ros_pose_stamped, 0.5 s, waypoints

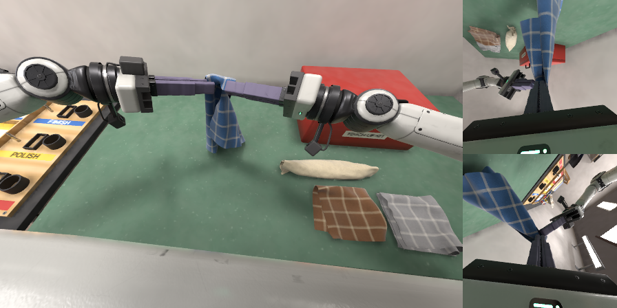R 467 38 1063, 30 95 -7, -58 24 78, 2. L 469 93 1062, 43 -88 -23, 88 46 -13, 3. Base. Head 6 54. Camera 142 7 1269, 58 6 -81, 10 -99 0
right_pose: {position: {x: 0.4666, y: 0.0384, z: 1.0625}, orientation: {x: -0.138, y: 0.718, z: 0.602, w: 0.321}}
right_gripper: {position: 0.0019}
left_pose: {position: {x: 0.4694, y: 0.0929, z: 1.0617}, orientation: {x: 0.370, y: 0.691, z: -0.364, w: 0.503}}
left_gripper: {position: 0.0027}
base: {forward: 0.0000, left: 0.0000, turn_left: 0.000}
head: {pan: 0.101, tilt: 0.949}

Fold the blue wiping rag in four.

right_pose: {position: {x: 0.4665, y: 0.0382, z: 1.0626}, orientation: {x: -0.137, y: 0.719, z: 0.601, w: 0.321}}
right_gripper: {position: 0.0000}
left_pose: {position: {x: 0.4693, y: 0.0928, z: 1.0618}, orientation: {x: 0.371, y: 0.690, z: -0.363, w: 0.504}}
left_gripper: {position: 0.0097}
base: {forward: 0.0000, left: -0.0001, turn_left: 0.000}
